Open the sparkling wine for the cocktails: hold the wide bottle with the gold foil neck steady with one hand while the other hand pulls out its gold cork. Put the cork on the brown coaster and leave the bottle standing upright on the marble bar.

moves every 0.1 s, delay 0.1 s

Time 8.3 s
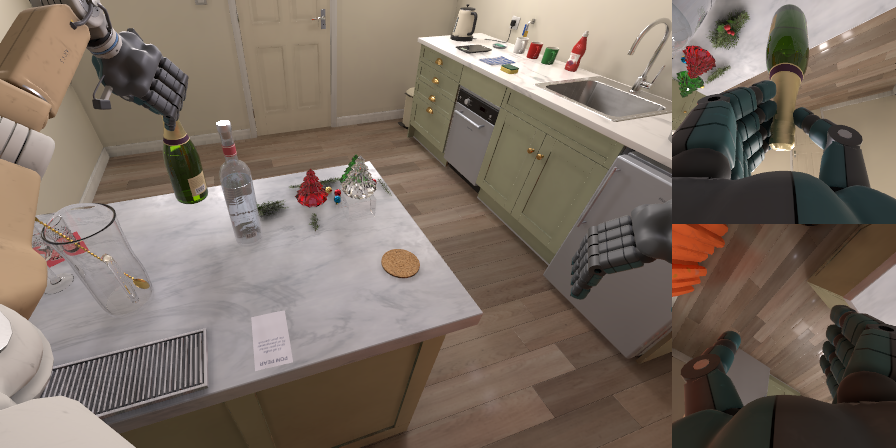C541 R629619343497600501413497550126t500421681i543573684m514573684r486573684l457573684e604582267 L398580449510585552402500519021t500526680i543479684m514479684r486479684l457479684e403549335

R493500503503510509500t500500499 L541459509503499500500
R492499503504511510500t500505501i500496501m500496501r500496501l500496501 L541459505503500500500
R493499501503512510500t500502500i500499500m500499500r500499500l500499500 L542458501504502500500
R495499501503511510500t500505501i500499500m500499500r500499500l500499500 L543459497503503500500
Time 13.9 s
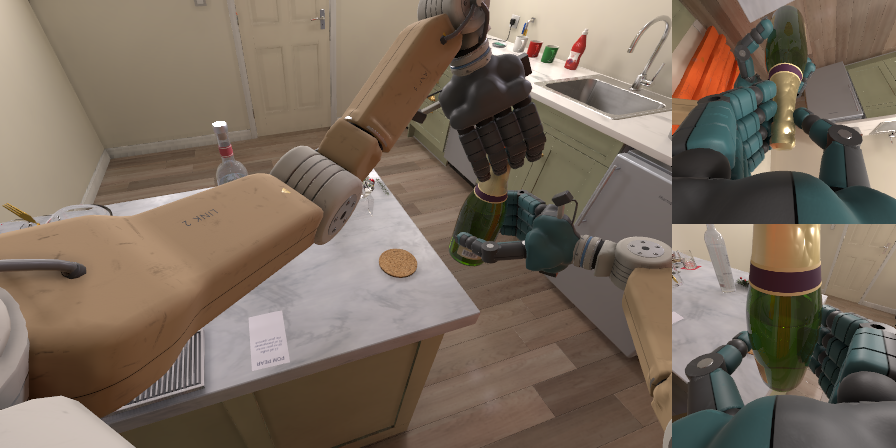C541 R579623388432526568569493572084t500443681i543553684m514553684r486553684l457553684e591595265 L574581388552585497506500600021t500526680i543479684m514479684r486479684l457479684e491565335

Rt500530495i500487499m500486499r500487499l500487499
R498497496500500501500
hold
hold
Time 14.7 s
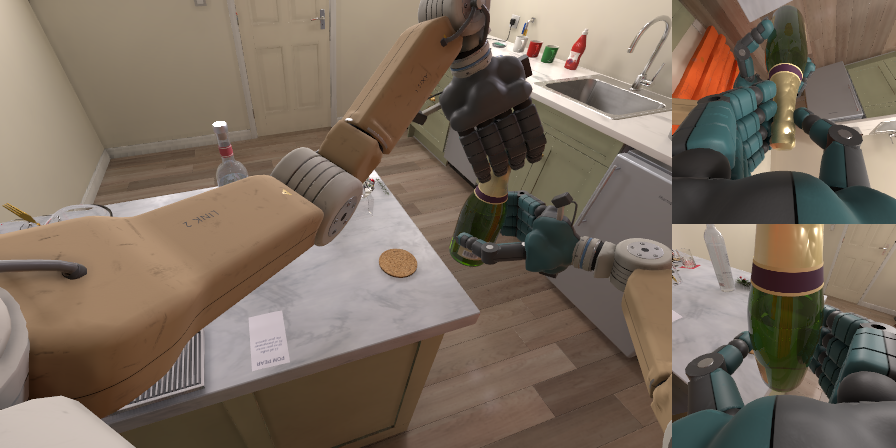C541 R579624388432526568569492572082t500445680i543552684m514552684r486552684l457553684e591595265 L575582388552585497506500600021t500526680i543479684m514479684r486479684l457479684e491565335

L497496497t500501500i500498500m500498500r500498500l500498500
Lt500502500i500498500m500498500r500498500l500498500
Lt500505500i500493500m500493500r500493500l500493500
Lt500509499i500491499m500491499r500489499l500491499
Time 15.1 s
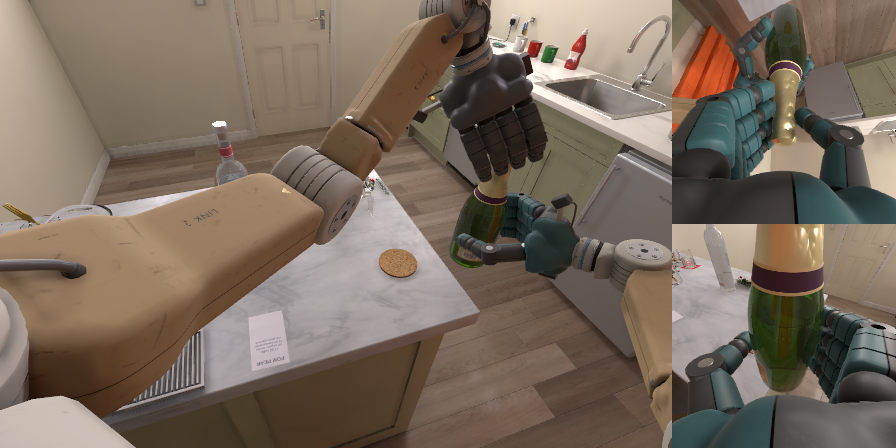C541 R579624388432526568569493572082t500445680i543552684m514552684r486552684l457552684e591595265 L575581388552585497506500600027t500529681i543476684m514476684r486476684l457476684e491565335

Lt500509499
Lt500504500r500495500
hold
hold
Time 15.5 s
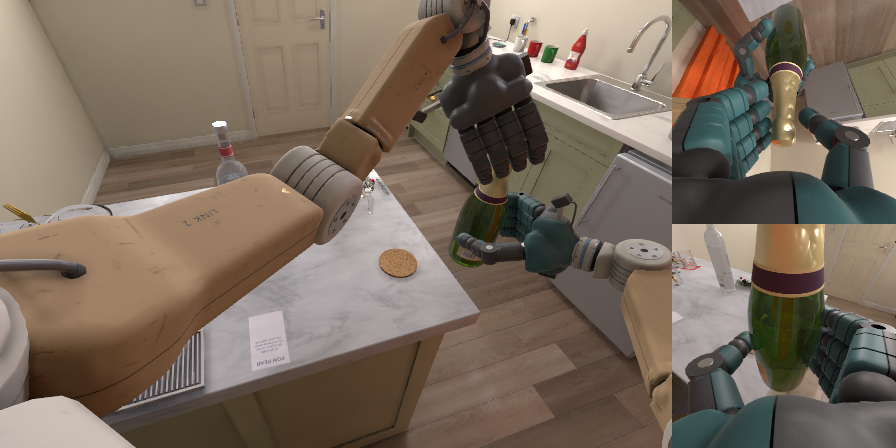C541 R579624388432526568569494572082t500445680i543552684m514552684r486552684l457552684e591595265 L575581388552585497506500600043t500536680i543468683m514468683r486468683l457468683e491565335

L498497498t500503500i500496500m500496500r500496500l500496500
L499487497502500502500t500505500i500494500m500494500r500494500l500494500
L499477496503500505500
L500474495503500506500
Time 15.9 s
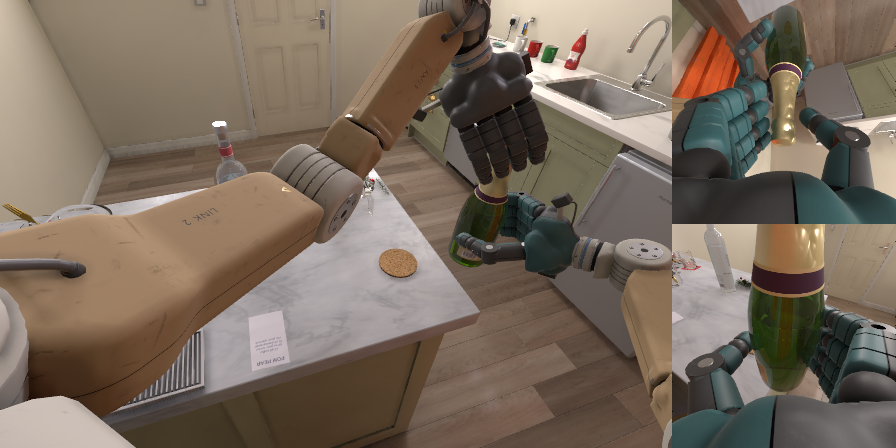C541 R579624388432526568569494572082t500445680i543552684m514552684r486552684l457552684e591595265 L574579388551586498506499600047t500538680i543465683m514465683r486465683l457465683e492563335

L499478496503499505500
L499486497
L498495498500500501500t500501500
L497499498
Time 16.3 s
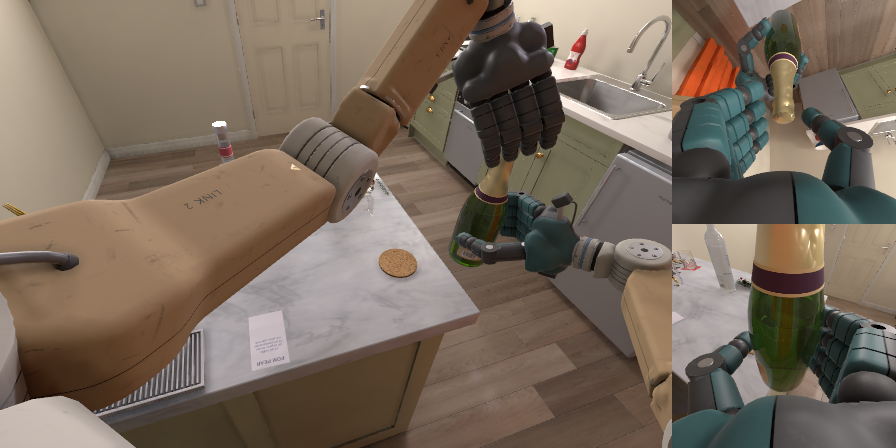C541 R578624388432526568569493572082t500445680i543552684m514552684r486552684l457552684e590595265 L575571387545589501506496600053t500541680i543462683m514462683r486462683l457462683e495555335

hold
Lt500497500i500502500m500502500r500502500l500502500
L499499497t500492500i500508500m500508500r500508500l500508500
L500500497t500488500i500512500m500512500r500512500l500512500
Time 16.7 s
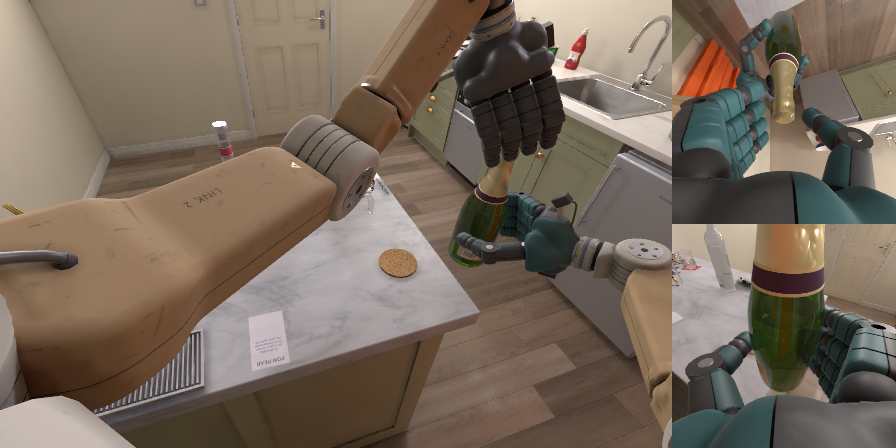C541 R579624388432526568569493572082t500445680i543552684m514552684r486552684l457552684e591595265 L575571387544590501506496600053t500541680i543462683m514462683r486462683l457462683e496555335

L500500497t500488500i500512500m500512500r500512500l500512500
L500500497t500488500i500512500m500512500r500512500l500512500
Lt500488500i500511500m500511500r500511500l500511500
Lt500494498i500501499m500501499r500501499l500501499
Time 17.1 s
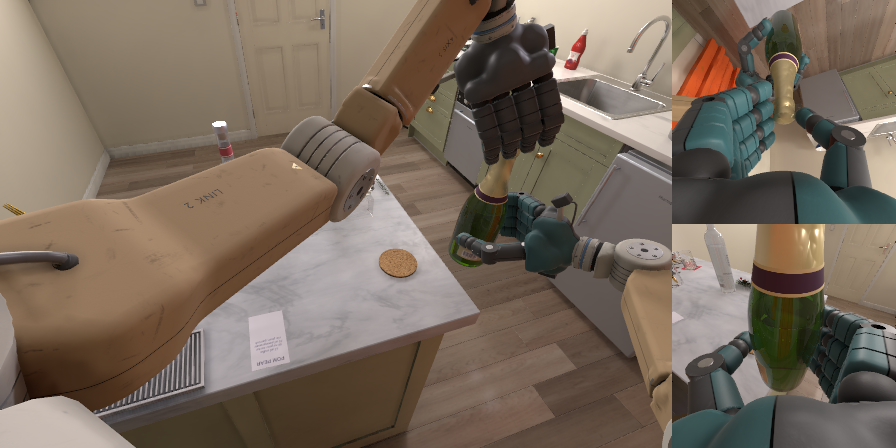C541 R579624388432526568569493572082t500445680i543552684m514552684r486552684l457552684e591595265 L575572387544590501506496600029t500530680i543475683m514475683r486475683l457475683e496555335

L498498498t500484494i500503498m500503498r500503498l500503498
Lt500475488i500507496m500507496r500507496l500507496
Lt500476489i500509496m500510496r500510496l500509496
Lt500475489i500512496m500512496r500512496l500512496
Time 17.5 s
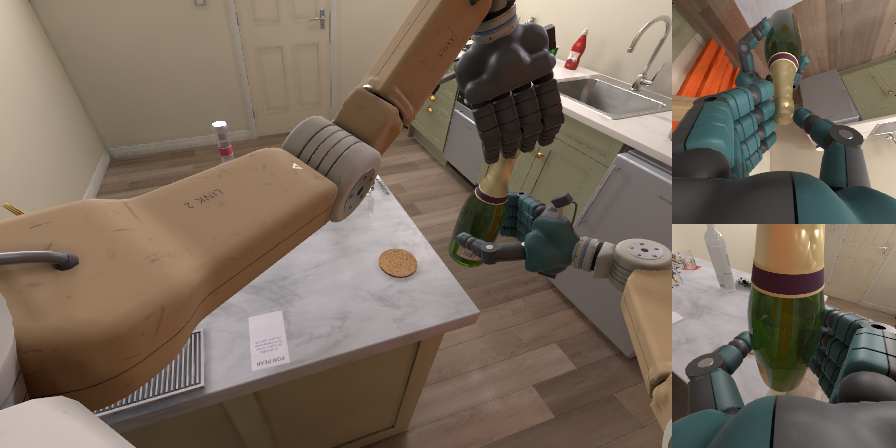C541 R578624388432526568569493572082t500445680i543552684m514552684r486552684l457552684e591595265 L575572387544590501506496600025t500527680i543476683m514476683r486476683l457476683e496555335

hold
Lt500476491i500511497l500511497
hold
hold
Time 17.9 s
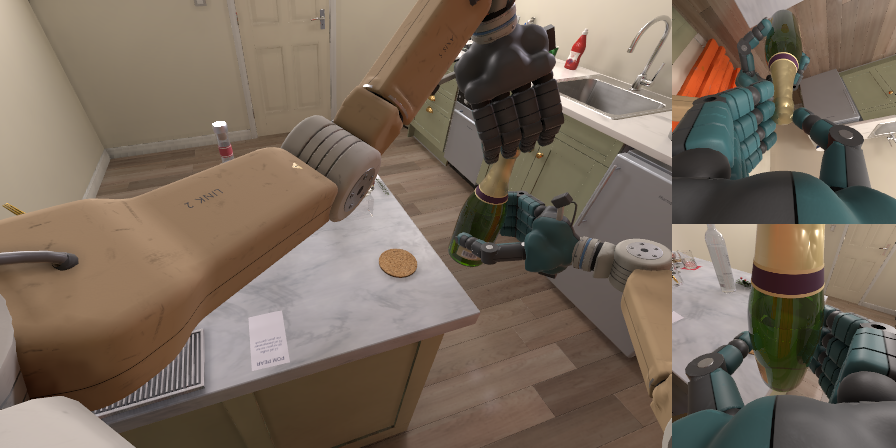C541 R578624388432526568569493572082t500445680i543552684m514552684r486552684l457552684e591595265 L575572387544590500506497600024t500526679i543476683m514476683r486476683l457476683e496555335

L497497497
hold
hold
hold
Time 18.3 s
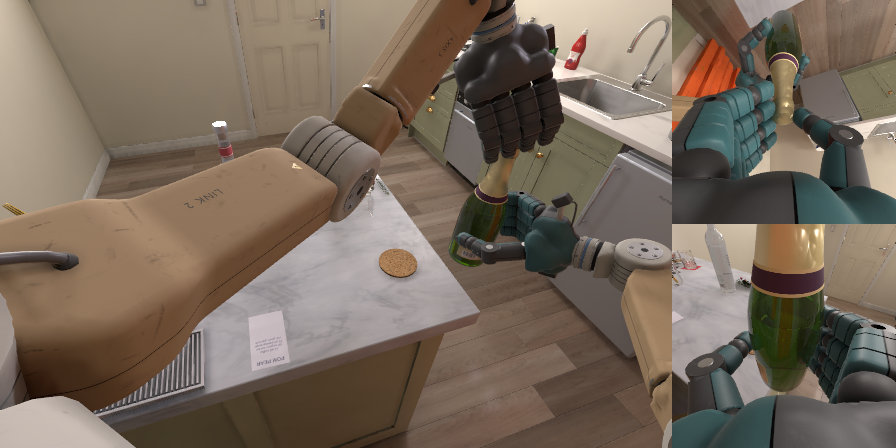C541 R578623388432526568569493572082t500445680i543552684m514552684r486552684l457552684e591595265 L575572387544590500506497600024t500526679i543476683m514476683r486476683l457476683e496555335

L498494497
L498491497
L498488497
R498497495 L498486497
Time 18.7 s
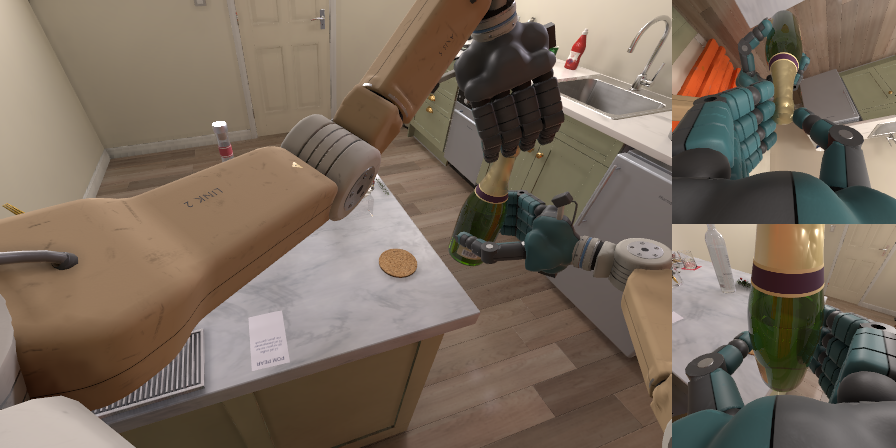C541 R578623388432525568569493572082t500445680i543552684m514552684r486552684l457552684e591595265 L575571387544590500506497600024t500526679i543476683m514476683r486476683l457476683e496554335

L498483497
L498480496
L498475496
L498471496
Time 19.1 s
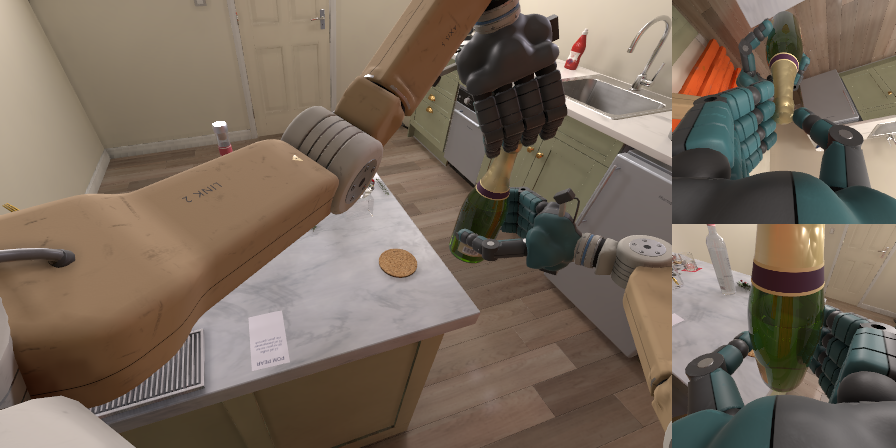C541 R578621389431525568569492572082t500445680i543552684m514552684r486552684l457552684e591595265 L575568387544590500506497600024t500526680i543476683m514476683r486476683l457476683e497552335

L496474496
R496485498 L496487496
L497492497
R498493496
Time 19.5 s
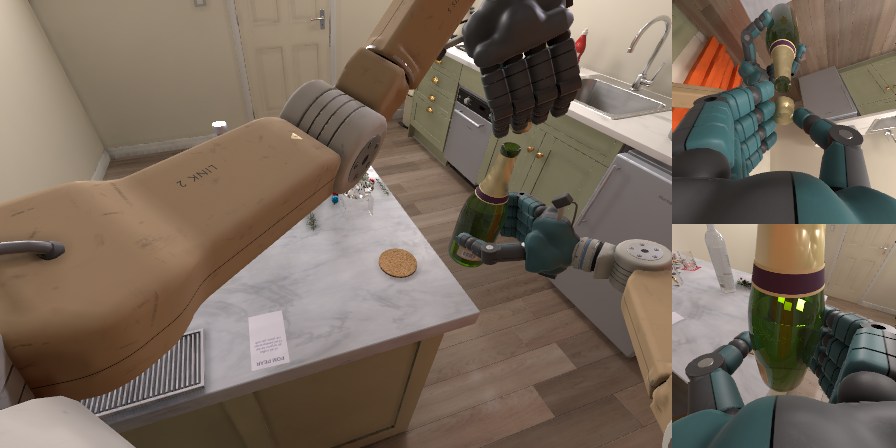C541 R578623388432526568569493572082t500445680i543552684m514552684r486552684l457552684e590595265 L575558387545590501506496600024t500526680i543476683m514476683r486476683l457476683e497545336

L497501498
hold
hold
hold
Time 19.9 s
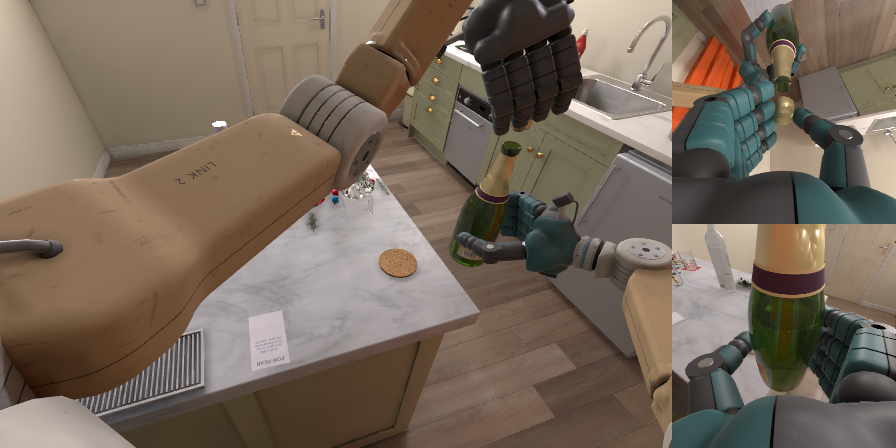C541 R579623388432526568569494572082t500445680i543552684m514552684r486552684l457552684e591595265 L575558387545590501506496600024t500526680i543476683m514476683r486476683l457476683e497544336

hold
L498499497
hold
L498499497
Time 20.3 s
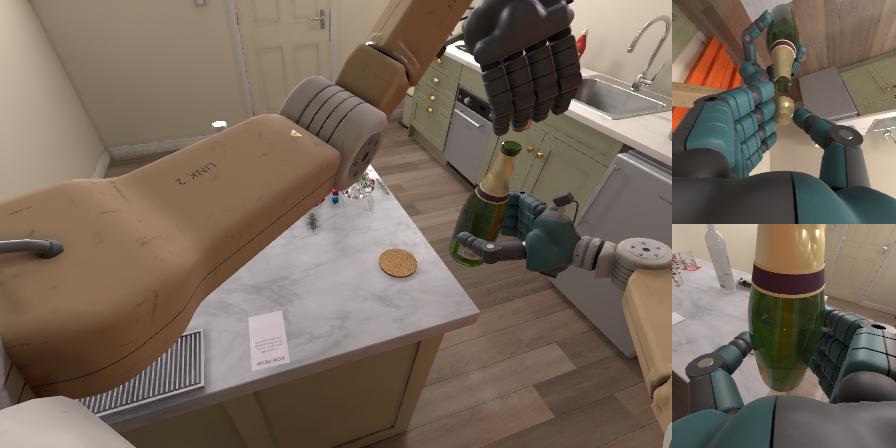C541 R579623388432526568569493572082t500445680i543552684m514552684r486552684l457552684e591595265 L575558387544590501506496600024t500526680i543476683m514476683r486476683l457476683e497544336

hold
hold
L488495505501499498500
L477493513502497495500
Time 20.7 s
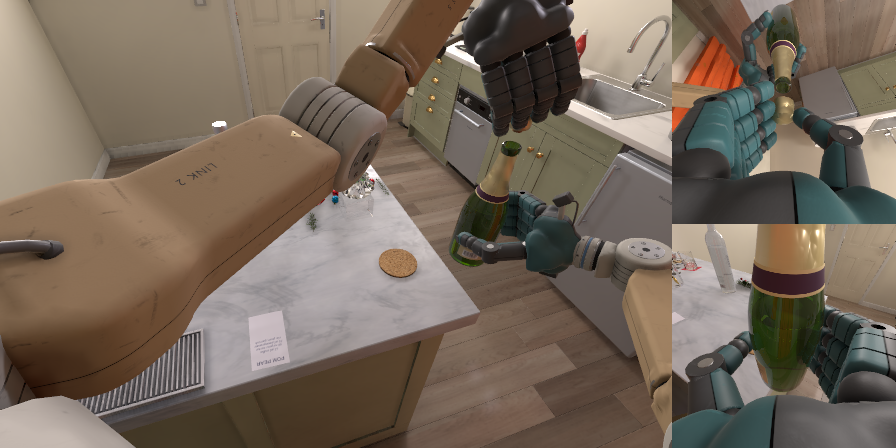C541 R579623388432526568569493572082t500445680i543552684m514552684r486552684l457552684e591595265 L575558387544590501506496600024t500526680i543476683m514476683r486476683l457476683e497545336

L465495518502496494500
L457501521502496494500
L454510520501497496500
L456520516501497499500
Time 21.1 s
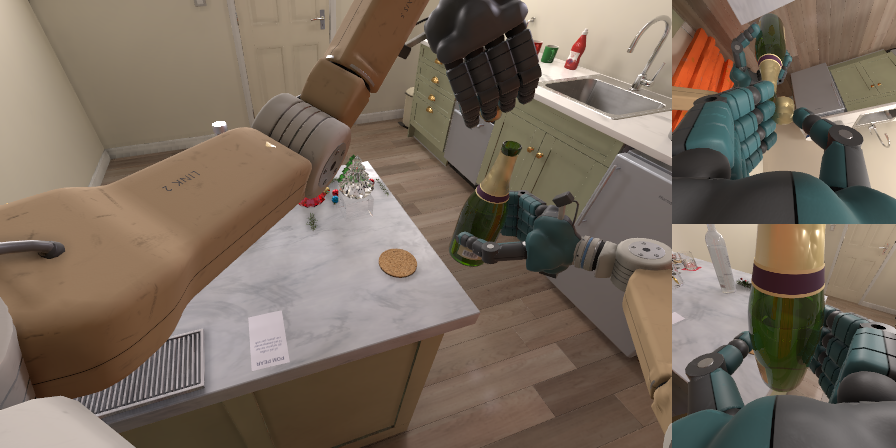C541 R579623388432526568569493572082t500445680i543552684m514552684r486552684l457552684e591595265 L562557395551586506500493600024t500526680i543476683m514476683r486476683l457476683e485552342

L461529511500498501500
L467536507499498502500
L472541505499498503500
L476544503498498504500
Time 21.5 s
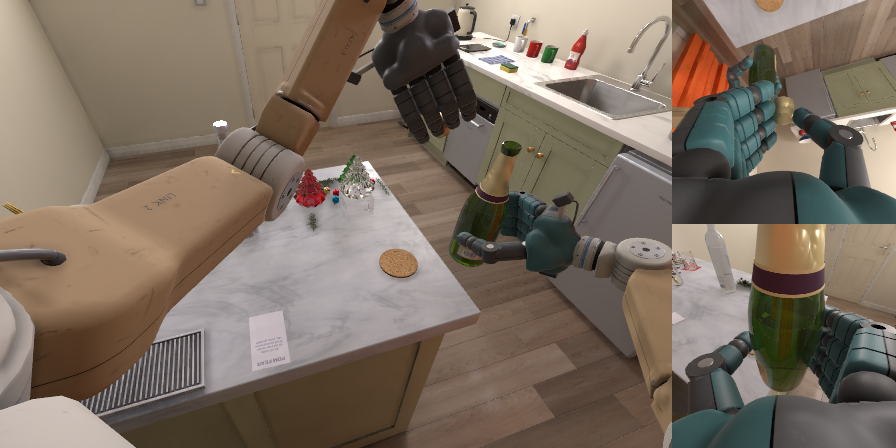C541 R579623388432526568569493572082t500445680i543552684m514552684r486552684l457552684e591595265 L545570401551586509496492600024t500526680i543476683m514476683r486476683l457476683e472564344

L481546501497497504500
L486548500497497504500
L490550498497496504500
L493549496498495503500
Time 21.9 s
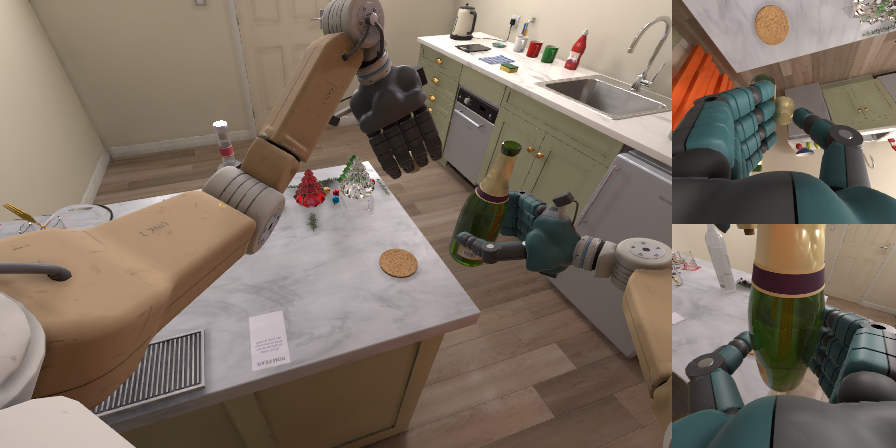C541 R579623388432526568569493572082t500445680i543552684m514552684r486552684l457552684e591595265 L536592403545589507493496600024t500526680i543476683m514476683r486476683l457476683e465577340

L496549495498494503500
L498550494498493502500
L501550492498493502500
L503550491498492502500
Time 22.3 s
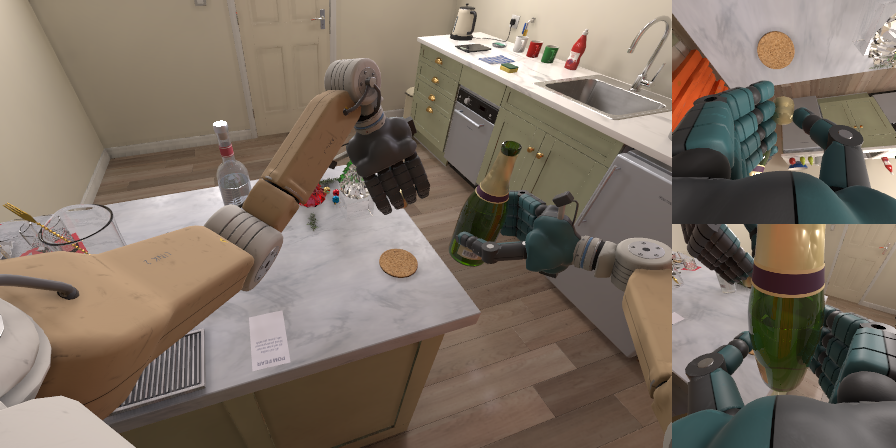C541 R579623388432526568569493572082t500445680i543552684m514552684r486552684l457552684e591595265 L533615402541591508484499599024t500526680i543476683m514476683r486476683l457476683e464589334

L506546491499491501500
L507542490500491501500
L507532491501493501500
L505522492501495500500
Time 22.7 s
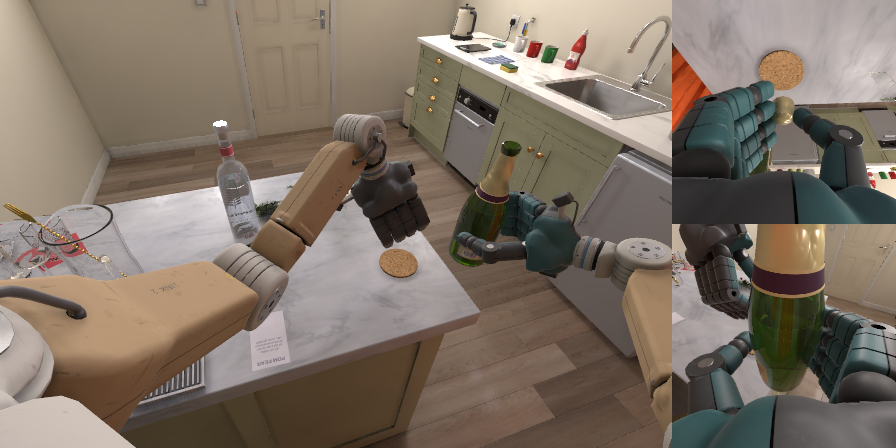C541 R579623388432526568569493572082t500445680i543552684m514552684r486552684l457552684e591595265 L536639398537592511470501595024t500526680i543476683m514476683r486476683l457476683e467602323

L503510494
L500501497500499500500
hold
hold
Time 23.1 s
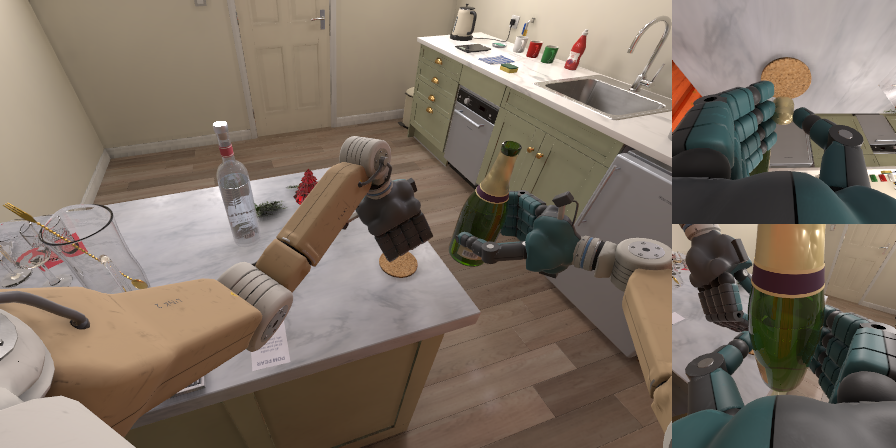C541 R579623388432526568569493572082t500445680i543552684m514552684r486552684l457552684e591595265 L537644397536592513467500594024t500526680i543476683m514476683r486476683l457476683e467604321

hold
hold
L501497498
L502496498
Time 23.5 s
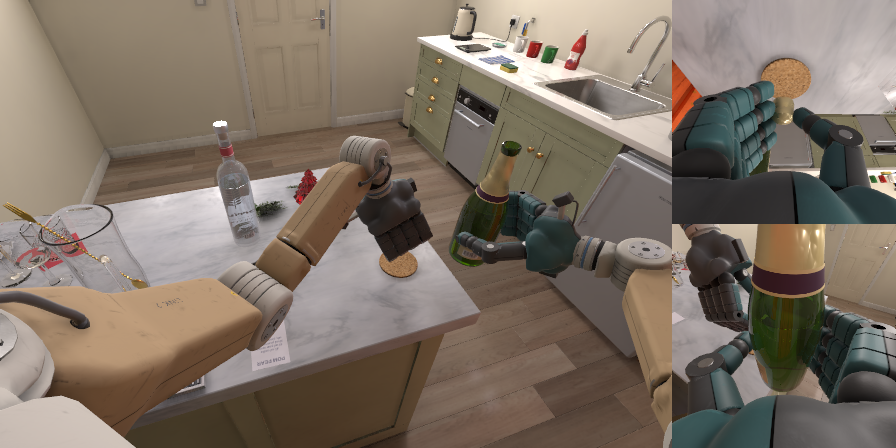C541 R579623388432526568569493572082t500445680i543552684m514552684r486552684l457552684e591595265 L537644397536592512467500594024t500526680i543476683m514476683r486476683l457476683e467604321

hold
hold
hold
L498507499
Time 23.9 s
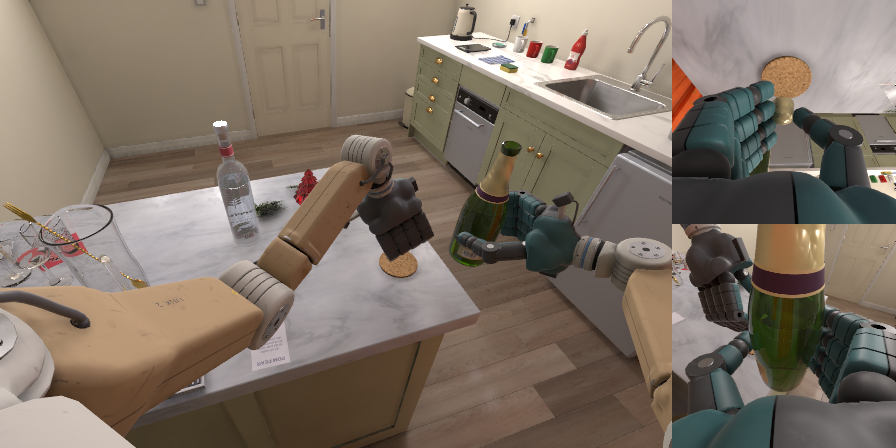C541 R579623388432526568569493572082t500445680i543552684m514552684r486552684l457552684e591595265 L537644397536592512467500594024t500526680i543476683m514476683r486476683l457476683e468603322

L497517500
L496520499
L497518499
L497514499
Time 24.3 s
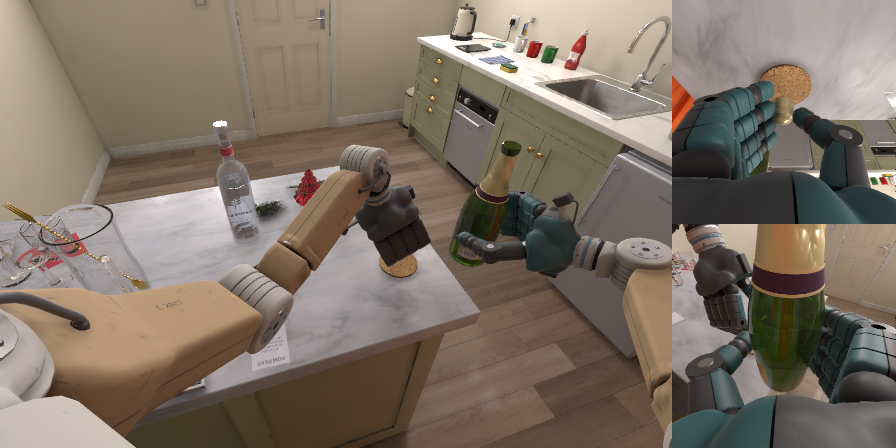C541 R579623388432526568569493572082t500445680i543552684m514552684r486552684l457552684e591595265 L536650397536592512467501594024t500526680i543476683m514476683r486476683l457476683e467605320

L498508499
L498503498
hold
hold
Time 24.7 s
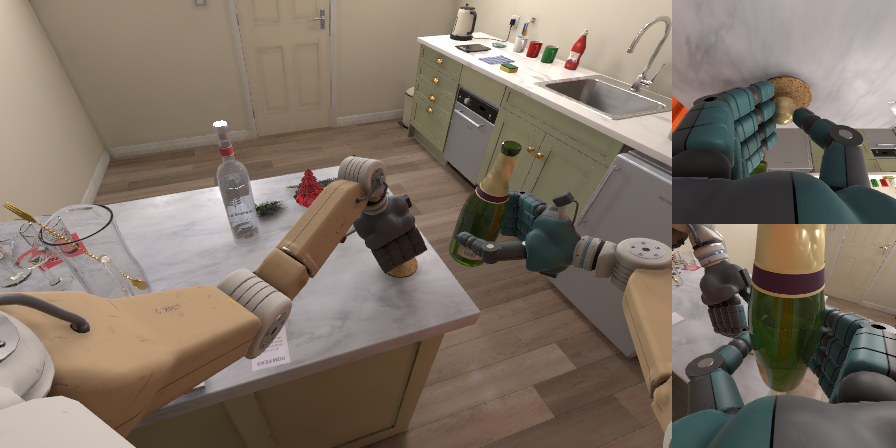C541 R579623388432526568569493572082t500445680i543552684m514552684r486552684l457552684e591595265 L535656398536592512467501594024t500526680i543476683m514476683r486476683l457476683e467606319

hold
L500500498
L500502498t500481493i500508498m500508498r500508498l500508498
L500501498t500493498i500503499m500503499r500503499l500503499
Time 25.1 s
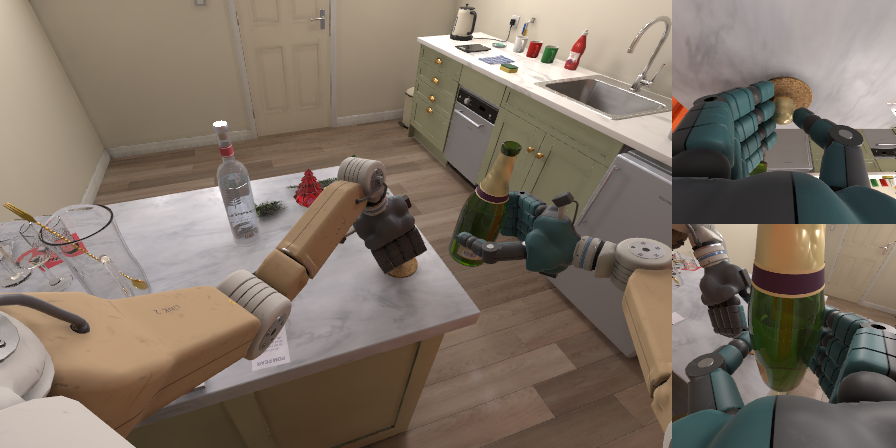C541 R579623388432526568569493572082t500445680i543552684m514552684r486552684l457552684e591595265 L535656398536592512467500594024t500526680i543476683m514476683r486476683l457476683e467606319

Lt500501500i500499500m500499500r500499500l500499500
Lt500501500i500499500m500499500r500499500l500499500
Lt500502500i500498500m500498500r500498500l500498500
Lt500502500i500498500m500498500r500498500l500498500
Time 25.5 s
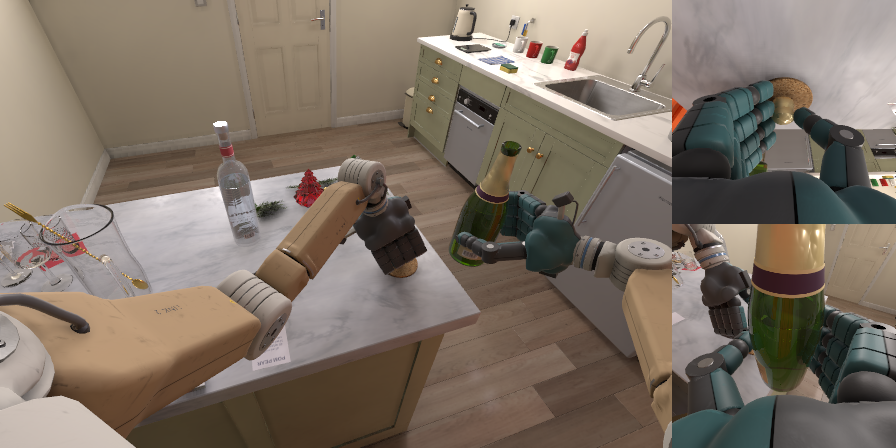C541 R579623388432526568569493572082t500445680i543552684m514552684r486552684l457552684e591595265 L536656398537592513467500594027t500528680i543475683m514475683r486475683l457475683e467606319

Lt500506500i500494500m500494500r500494500l500495500
L499498498t500513500i500490500m500489500r500487500l500490500
Lt500511500i500490500r500490500l500490500
Lt500508500
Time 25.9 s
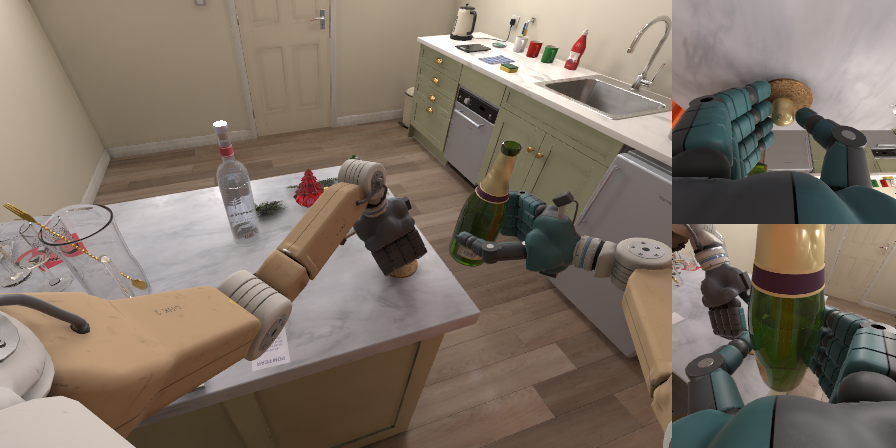C541 R579623388432526568569493572082t500445680i543552684m514552684r486552684l457552684e591595265 L535657398536592512467500594037t500533680i543469683m514469683r486469683l457469683e467606319

hold
hold
L500496498t500503500i500497500m500497500r500497500l500497500
L500486498t500503500i500497500m500497500r500497500l500497500
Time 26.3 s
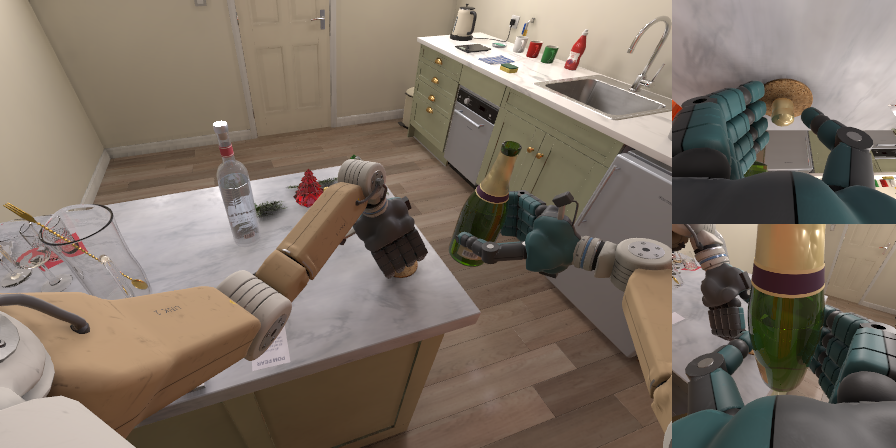C541 R579623388432526568569493572082t500445680i543552684m514552684r486552684l457552684e591595265 L535657398536592512467500594051t500540680i543463683m514463683r486463683l457463683e467606319

L499473498
L500460499500500499500
L501453501499500497500
L502448503498501496500
